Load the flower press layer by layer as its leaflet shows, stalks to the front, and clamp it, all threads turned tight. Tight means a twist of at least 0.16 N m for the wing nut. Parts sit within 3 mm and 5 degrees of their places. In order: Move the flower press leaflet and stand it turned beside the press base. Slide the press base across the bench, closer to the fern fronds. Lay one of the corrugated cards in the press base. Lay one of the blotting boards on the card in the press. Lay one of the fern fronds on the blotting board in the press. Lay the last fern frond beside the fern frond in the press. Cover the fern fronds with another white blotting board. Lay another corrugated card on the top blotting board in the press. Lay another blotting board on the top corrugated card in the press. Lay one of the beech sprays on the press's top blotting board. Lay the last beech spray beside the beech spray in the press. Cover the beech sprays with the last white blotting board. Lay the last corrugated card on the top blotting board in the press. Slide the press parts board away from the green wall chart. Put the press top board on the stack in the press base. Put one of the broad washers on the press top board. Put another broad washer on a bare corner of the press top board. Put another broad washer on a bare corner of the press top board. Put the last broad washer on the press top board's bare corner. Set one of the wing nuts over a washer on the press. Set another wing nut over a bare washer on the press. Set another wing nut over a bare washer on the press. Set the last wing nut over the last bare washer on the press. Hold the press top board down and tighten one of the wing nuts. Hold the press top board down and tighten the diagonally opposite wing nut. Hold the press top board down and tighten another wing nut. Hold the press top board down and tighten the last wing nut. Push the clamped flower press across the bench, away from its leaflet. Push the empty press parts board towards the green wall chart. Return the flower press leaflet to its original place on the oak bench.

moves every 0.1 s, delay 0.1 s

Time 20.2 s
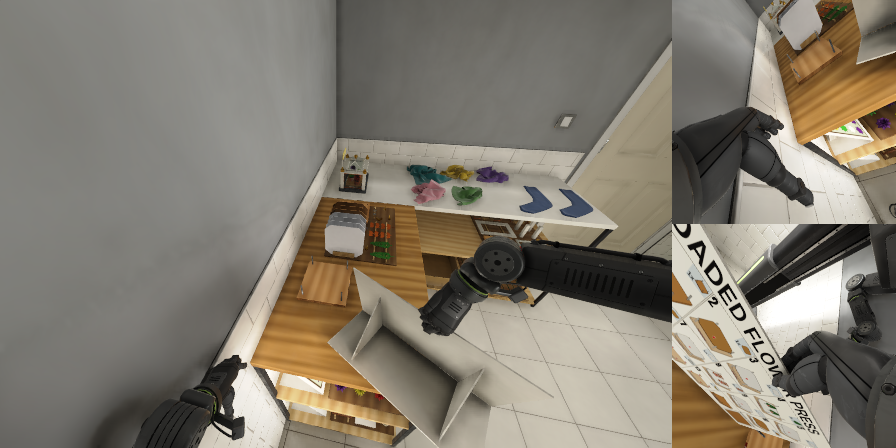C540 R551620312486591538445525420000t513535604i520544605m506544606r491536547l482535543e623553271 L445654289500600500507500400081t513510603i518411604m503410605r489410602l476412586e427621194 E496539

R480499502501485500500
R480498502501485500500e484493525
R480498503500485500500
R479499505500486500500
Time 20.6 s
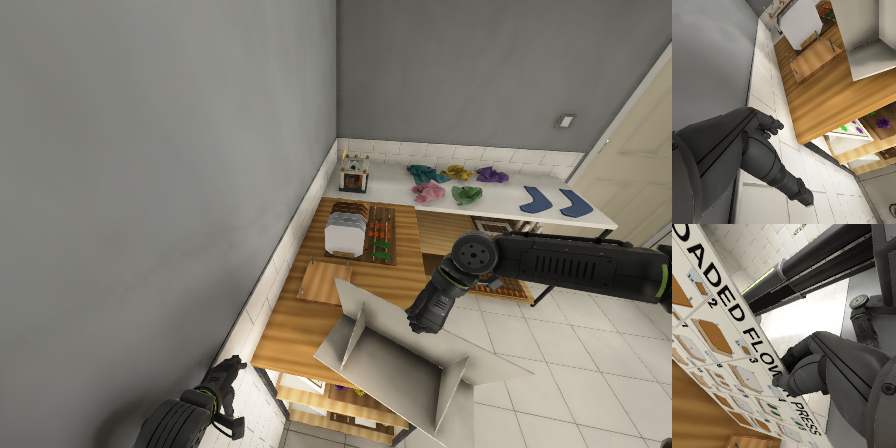C540 R544620314479591535461525411000t513535604i520545605m506544606r491536547l482535543e617551280 L445654289500600500507500400081t513510603i518411604m503410605r489410602l476412586e427621194 E496539

R476499507500486500500
R474499509501487500500
R471500511501489500500
R468500512501490500500
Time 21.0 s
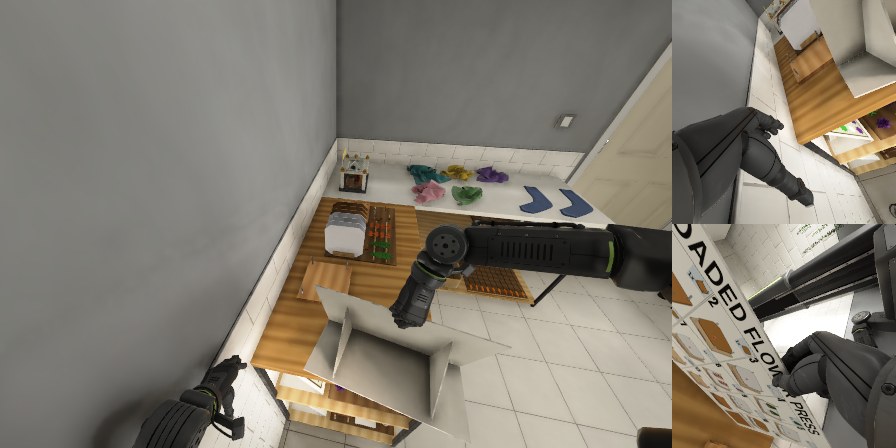C540 R535620317474591531476525406000t513535604i520544605m506544606r491536547l482535543e609550290 L445654289500600500507500400081t513510603i518411604m503410605r489410602l476412586e427621194 E496539

R467500513500491500500e468499529
R468500513500492500500e468497526
R472500512500493501500
R476500509501495501500
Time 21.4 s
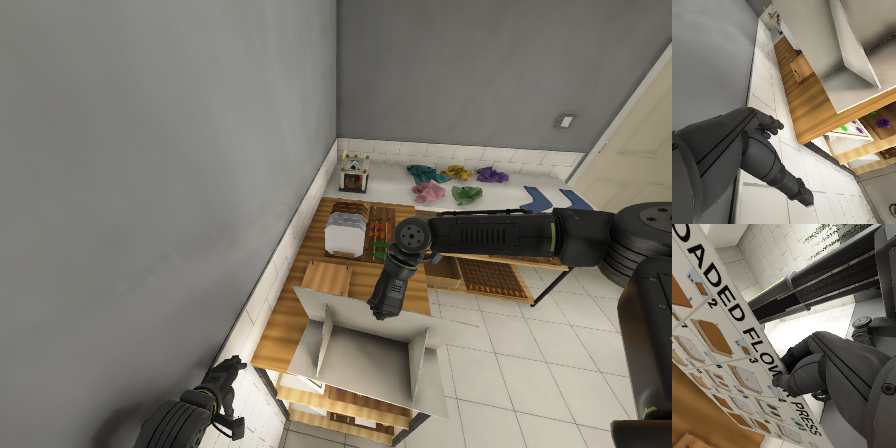C540 R524620322471591528486525404000t513535604i520545605m506544606r491536547l482535543e598550300 L445654289500600500507500400081t513510603i518411604m503410605r489410602l476412586e427621194 E496539

R483499506501496500500
R489499504
hold
hold
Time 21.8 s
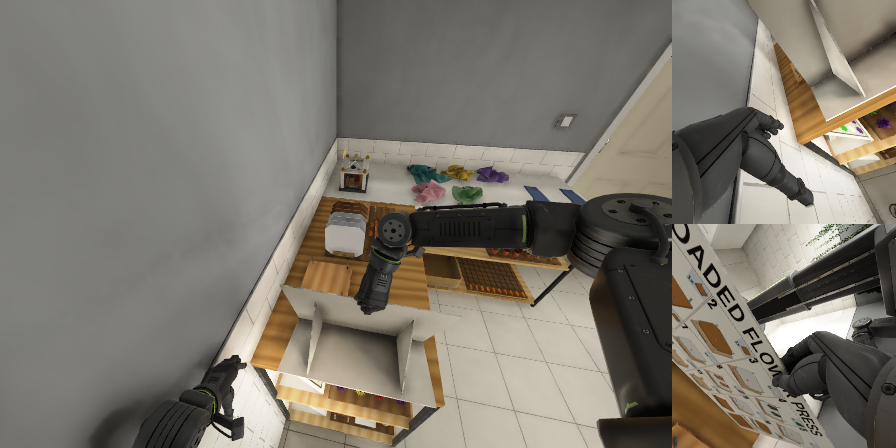C540 R519620324470591527490525404000t513535604i520545605m506544606r491536547l482535543e593550303 L445654289500600500507500400081t513510603i518411604m503410605r489410602l476412586e427621194 E496539

hold
R500499499
hold
hold
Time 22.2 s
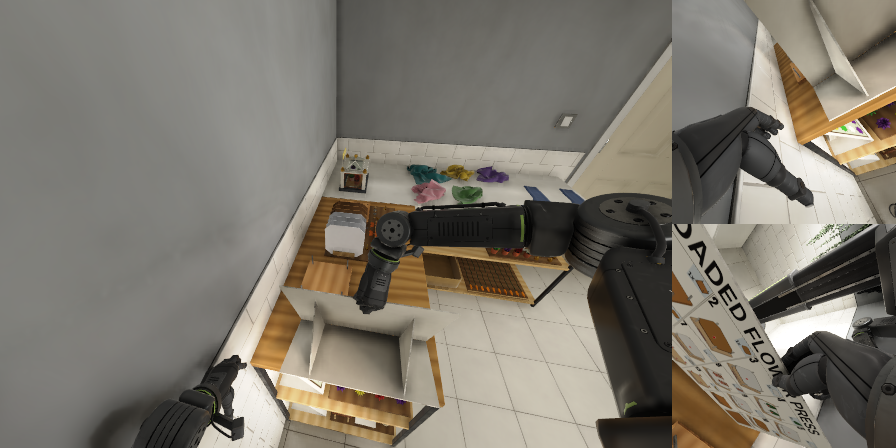C540 R519620324470591527490525404000t513535604i520545605m506544606r491536547l482535543e593550303 L445654289500600500507500400081t513510603i518411604m503410605r489410602l476412586e427621194 E496539

hold
hold
hold
hold
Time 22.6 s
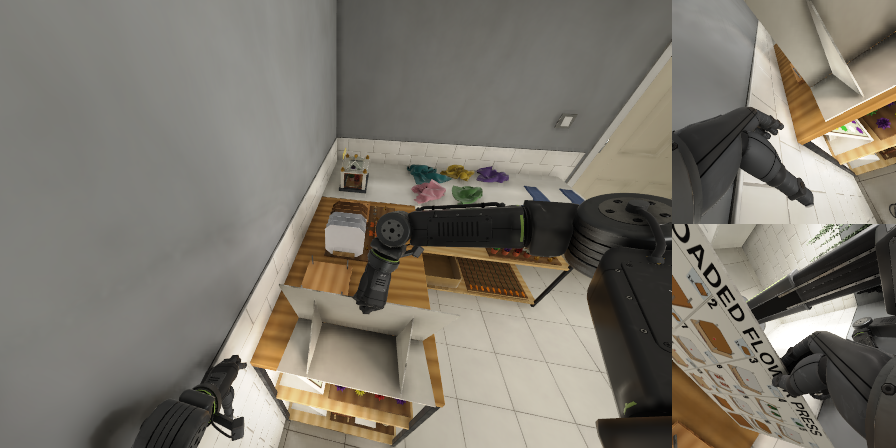C540 R519620324470591527490525404000t513535604i520545605m506544606r491536547l482535543e593550303 L445654289500600500507500400081t513510603i518411604m503410605r489410602l476412586e427621194 E496539

R501500499
R500502499
R499505498
R498507497
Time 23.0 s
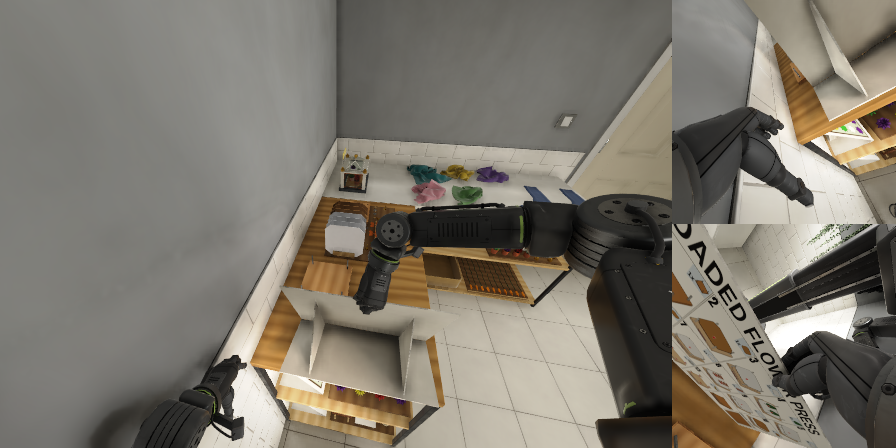C540 R519622324470591527490525404000t513535604i520545605m506544606r491536547l482535543e593551303 L445654289500600500507500400081t513510603i518411604m503410605r489410602l476412586e427621194 E496539

R498507493502499499500
R498507489504499499500
R497506483506500499500
R497506479508500499500e503494498
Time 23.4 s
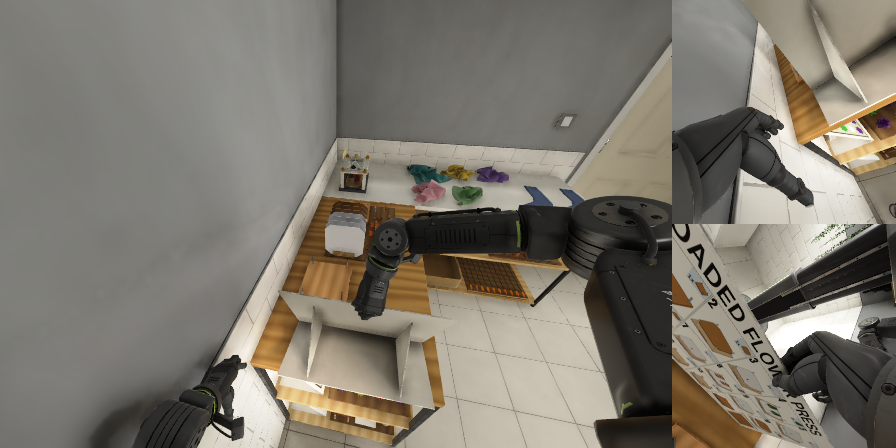C540 R518625321470590531490529405000t513535604i520545605m506544606r491536547l482535543e593551303 L445654289500600500507500400081t513510603i518411604m503410605r489410602l476412586e427621194 E496539

R497506477508500499500e500492499
R496506478508500499500
R496507478508500498500
R496508479508500498500
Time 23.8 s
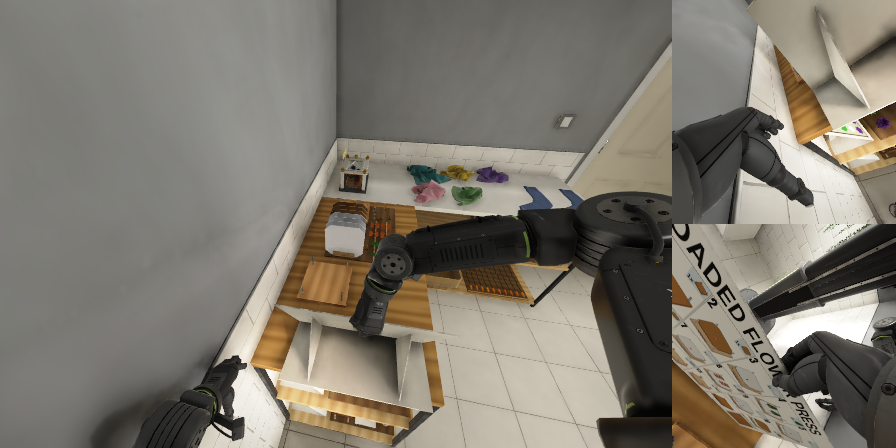C540 R516628314472587540491539408000t513535604i520545605m506544606r491536547l482535543e593549303 L445654289500600500507500400081t513510603i518411604m503410605r489410602l476412586e427621194 E496539

R497508480508500498500
R498507482507500499500
R498506485506500499500
R498505488505500499500
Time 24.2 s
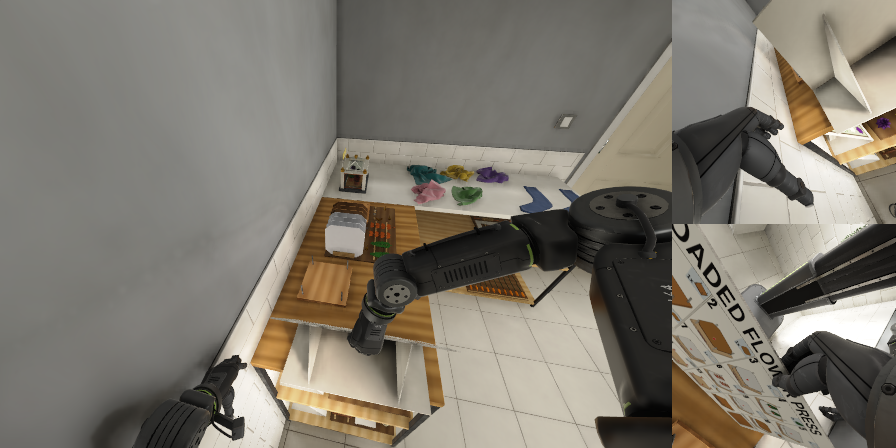C540 R516630309474584548492548412000t513535604i520545605m506544606r491536547l482535543e592548304 L445654289500600500507500400081t513510603i518411604m503410605r489410602l476412586e427621194 E496539

R498504490
R499503493502500500500
R500501495
hold
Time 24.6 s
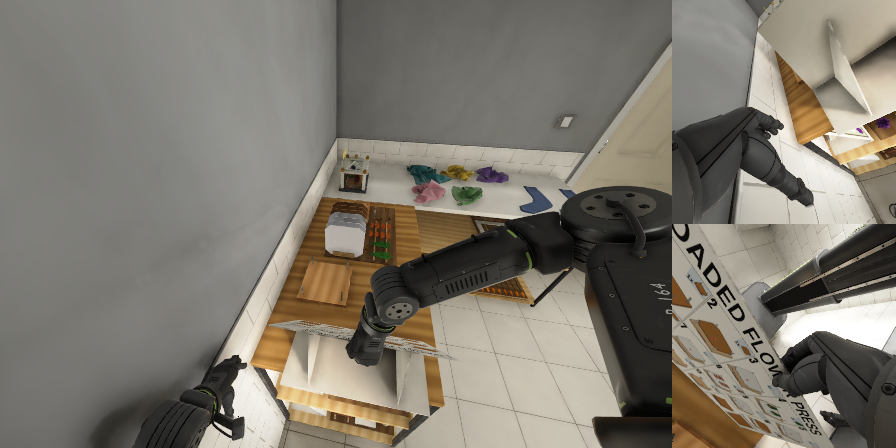C540 R515632306474582551492551414000t513535604i520544605m506544606r491536547l482535543e590549305 L445654289500600500507500400081t513510603i518411604m503410605r489410602l476412586e427621194 E496539

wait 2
R500500499t501516493i498493497m499492496
Rt500501500i500499500m500499500
Rt500499500i500501500m500501500
Rt500499500i500502500m500502500
Rt500499499i500502499m500502499
